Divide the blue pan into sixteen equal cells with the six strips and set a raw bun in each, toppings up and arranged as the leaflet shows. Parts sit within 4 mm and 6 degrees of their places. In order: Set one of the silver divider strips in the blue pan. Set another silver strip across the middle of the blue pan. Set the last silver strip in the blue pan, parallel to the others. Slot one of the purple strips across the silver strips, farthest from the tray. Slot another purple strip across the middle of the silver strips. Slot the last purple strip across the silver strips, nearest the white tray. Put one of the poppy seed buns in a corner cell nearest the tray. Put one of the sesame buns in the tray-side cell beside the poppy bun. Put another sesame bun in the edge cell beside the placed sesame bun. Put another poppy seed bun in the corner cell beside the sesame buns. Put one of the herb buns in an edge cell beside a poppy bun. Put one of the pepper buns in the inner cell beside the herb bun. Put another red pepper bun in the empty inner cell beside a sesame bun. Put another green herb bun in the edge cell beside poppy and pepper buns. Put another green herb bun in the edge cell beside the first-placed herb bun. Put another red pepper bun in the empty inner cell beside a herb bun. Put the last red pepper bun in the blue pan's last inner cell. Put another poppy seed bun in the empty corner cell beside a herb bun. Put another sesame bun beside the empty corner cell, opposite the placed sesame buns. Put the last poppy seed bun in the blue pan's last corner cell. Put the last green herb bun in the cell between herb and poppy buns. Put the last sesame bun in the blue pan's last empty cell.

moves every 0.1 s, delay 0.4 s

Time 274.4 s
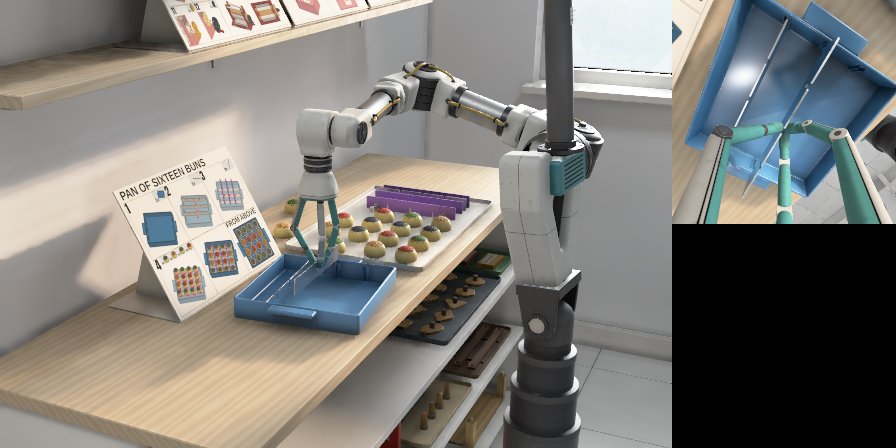C519 R488684717499600497594500467000t500492699i504504699m495504699e547603790

R500507500502501498500
R501509500
R501509501
R502508502
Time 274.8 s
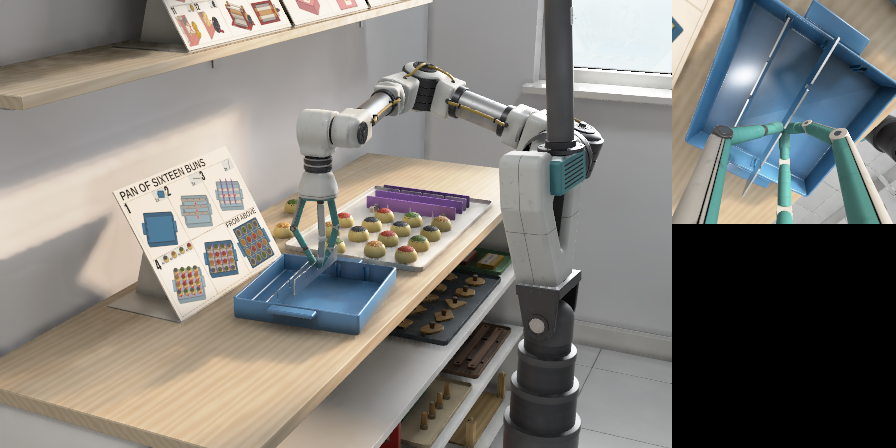C519 R488684717499600496594500467000t500492699i504504699m495504699e547603790

R502507502501500500500
R501508500502500500500
R500511498
R499514497503500499500
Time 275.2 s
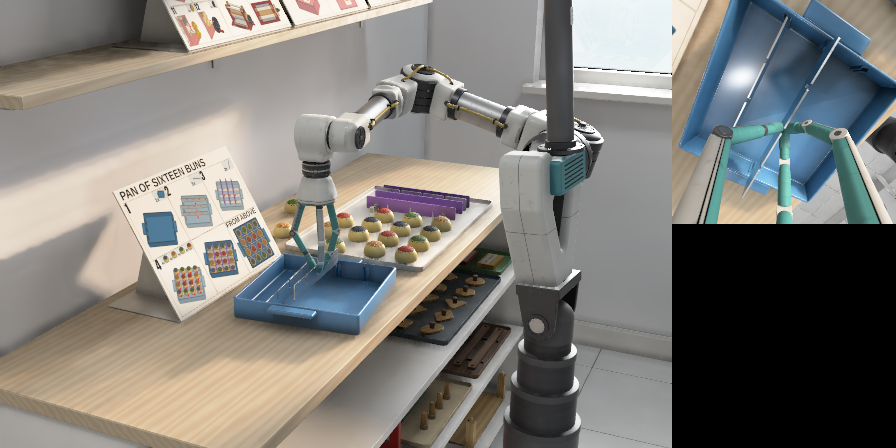C519 R488687718501600498594499466000t500492699i504504699m495504699e546605789

R499516497503500499500
R500517497e494506492
R501515498
R501513499t500508497i491494496m508495496
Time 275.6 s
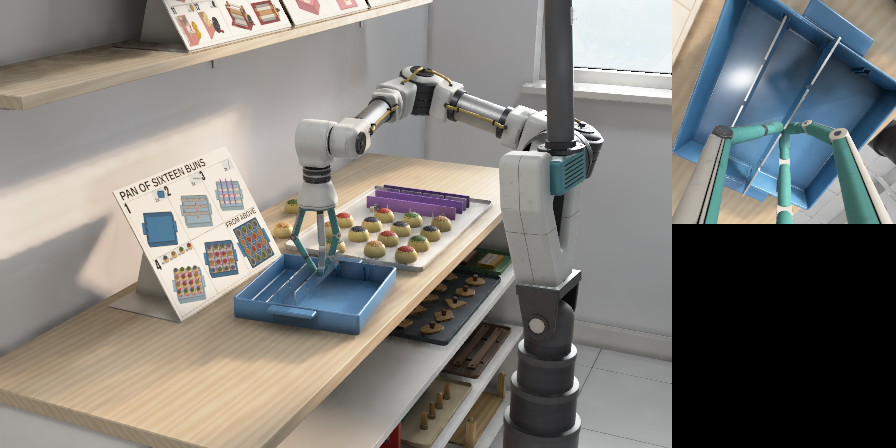C519 R488690718501600499594499466000t500492699i504504699m495504699e546606789

R501509498t500503499i497498499m503498499
Rt500499500i501500500m499500500
Rt500499500i501500500m499500500
Rt500498500i501501500m498501500
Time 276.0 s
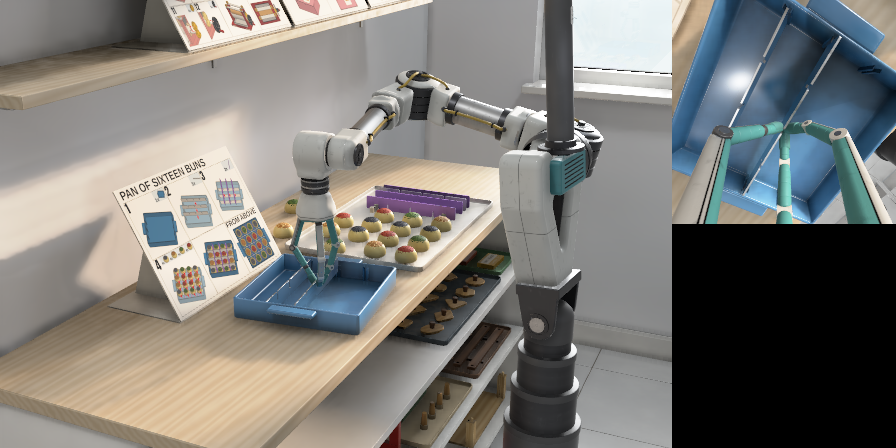C519 R488696718502600502594499466000t500493699i504504699m495504699e544608787

Rt500498500i502501500m498501500
R500499499t500494500i507503500m495503500
Rt500495500m495502500
Rt500497500
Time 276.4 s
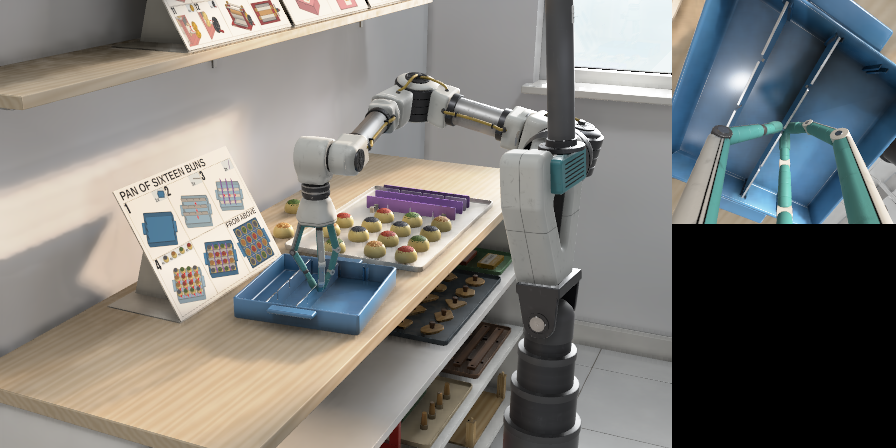C519 R488698718502600502594499466003t500491700i505505700m494505700e544609787

Ri502500500
hold
hold
R500493499i501500500m499500500
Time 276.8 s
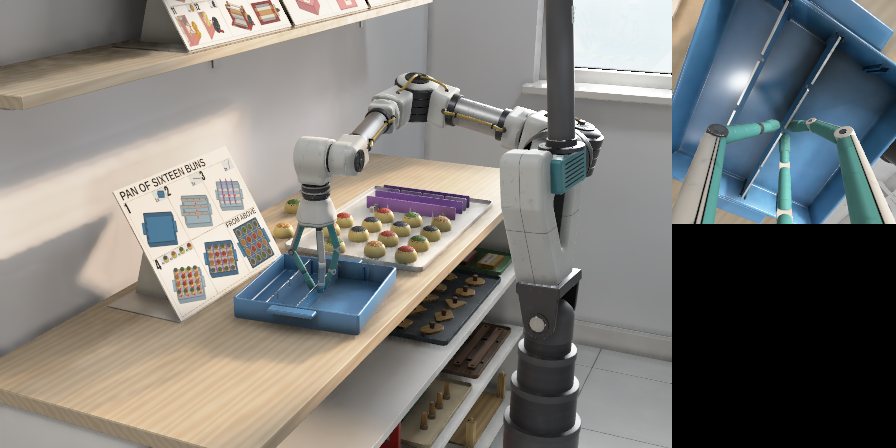C519 R488698718502600502594499466014t500485700i511507700m489507700e544609787

R501486500
R503476504500502500500
R506470511500504500500
R511475526500508500500e518484522
R518483541501512500500e526486533
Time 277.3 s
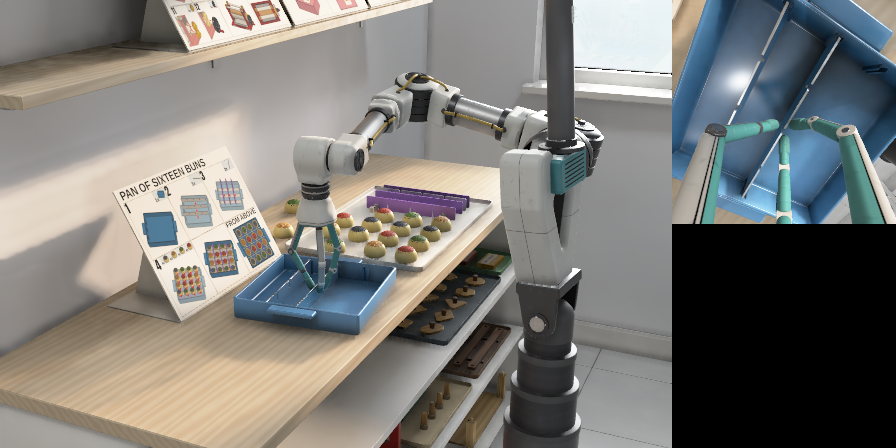C519 R488698718502600502594499466017t500485700i513507700m488507700e544609787

R523493554501516500500e533490543
R527496562500518500500e539495549
R528499565500519500500e543499549
R529500566500519500500e546501547
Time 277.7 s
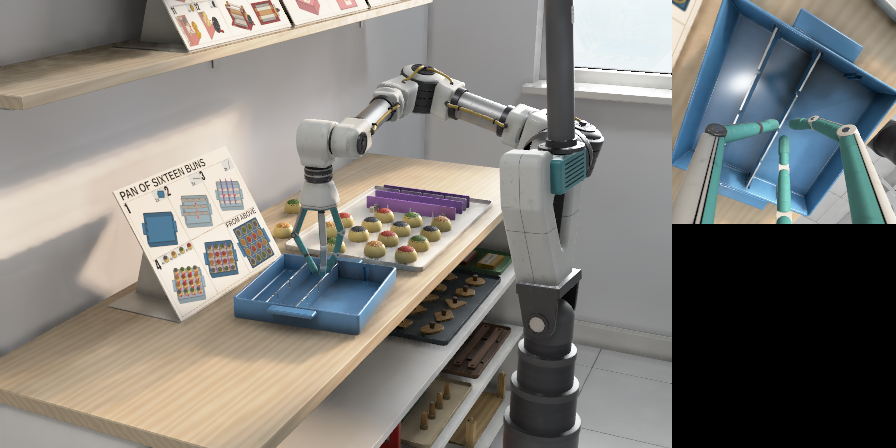C519 R490689723501600502592499461017t500485700i513507700m487507700e547605790

R528500566501520500500e548501543
R528500565501520500500e550502540
R528499565501520500500e554502538
R528499565500519500500e554503534
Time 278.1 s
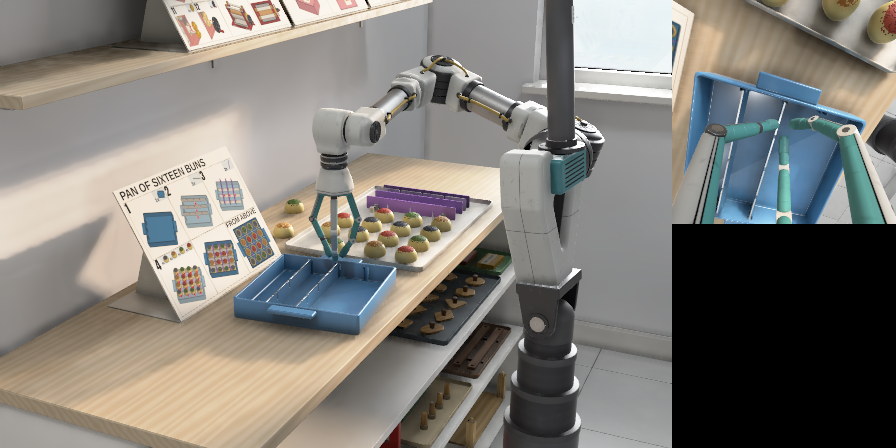C519 R498688743501600501583500444017t500485700i513507700m487507700e559602805

R528499566500519500500e556503531
R528500566500519500500
R528499566501520500500
R529500565501520500500
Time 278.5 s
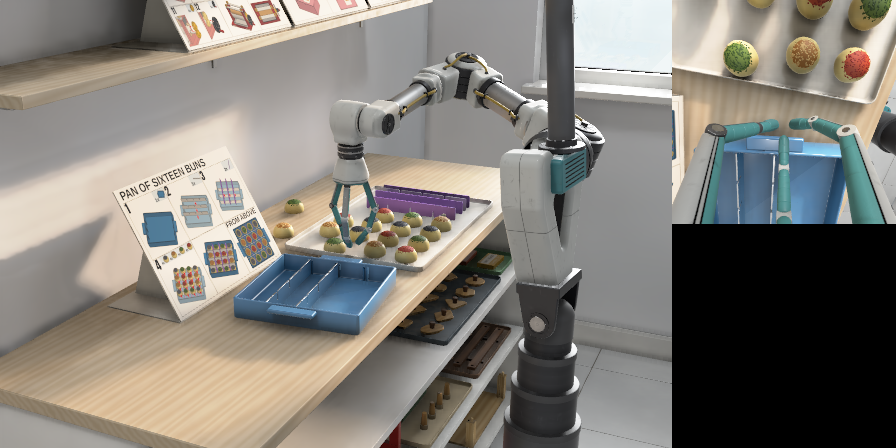C519 R507688765501600501568500427017t500485700i513507700m487507700e576602819

R529499566501520500500e553510518
R529500566501519500500e552510515
R528499566501519500500e549510512
R528499565501519500500e547509509
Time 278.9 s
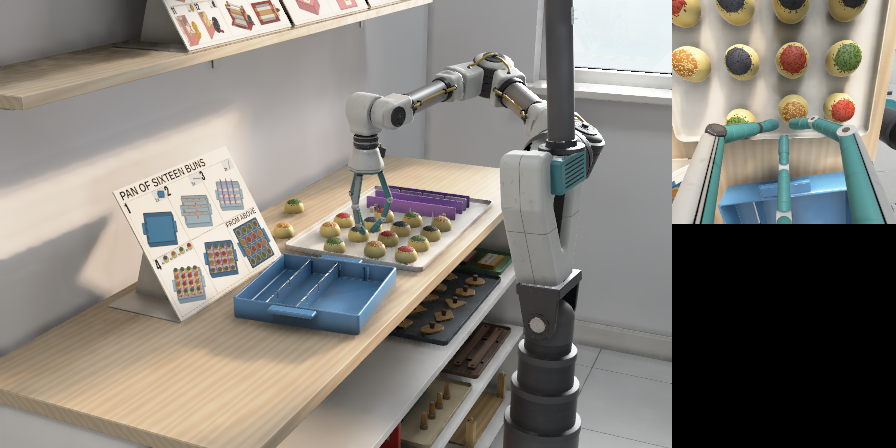C519 R516688787501600501550500414017t500485700i513507700m487507700e594604828

R528500566500520500500
R528500566500520500500
R528499566500520500500
R529499566501519500500e533510502
